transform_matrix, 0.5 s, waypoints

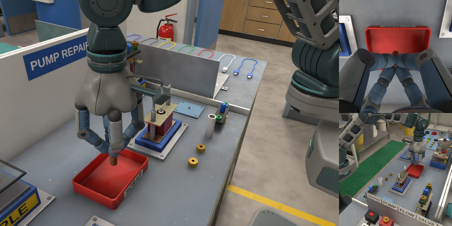R 480 447 90, 0 0 -100, 54 84 0, 7, tips 0 -13 157, 13 0 157, 0 13 157, -13 0 157. Camera 186 699 408, 47 -70 -54, -80 -60 7
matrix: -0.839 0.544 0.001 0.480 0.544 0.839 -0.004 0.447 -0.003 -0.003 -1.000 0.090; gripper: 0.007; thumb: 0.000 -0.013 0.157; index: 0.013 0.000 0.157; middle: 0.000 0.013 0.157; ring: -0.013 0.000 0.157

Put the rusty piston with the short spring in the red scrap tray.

matrix: -0.839 0.544 0.001 0.481 0.544 0.839 -0.004 0.447 -0.003 -0.002 -1.000 0.061; gripper: 0.000; thumb: 0.000 -0.005 0.152; index: -0.001 0.000 0.150; middle: 0.000 0.000 0.150; ring: 0.000 0.000 0.150
